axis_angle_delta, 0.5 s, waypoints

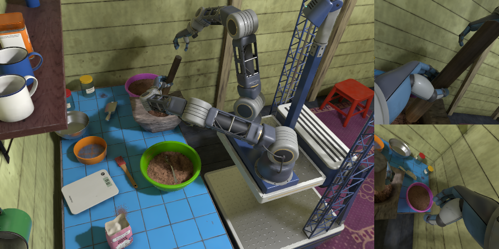R 379 -600 420, 0 0 -100, 75 -66 0, 35, tips 13 15 104, 17 64 105, 3 63 105, -10 64 102. L 480 -493 298, -92 -31 -25, -27 95 -16, 30, tips 13 -18 104, 18 -60 105, 3 -61 105, -10 -61 103. Camera 885 768 1202, -28 -68 -67, -94 34 5

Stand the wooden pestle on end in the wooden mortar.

right position: 0.0 0.0 0.0; gripper: 3.6; thumb: 0.0 0.0 0.0; index: 0.0 0.0 0.0; middle: 0.0 0.0 0.0; ring: 0.0 0.0 0.0
left position: -0.9 0.2 -9.1; rotation: 0.90 -0.06 0.44 0.9; gripper: 1.6; thumb: 0.4 -3.9 -1.8; index: -0.1 2.3 -0.9; middle: 0.0 1.2 -0.4; ring: 0.0 0.7 -0.2
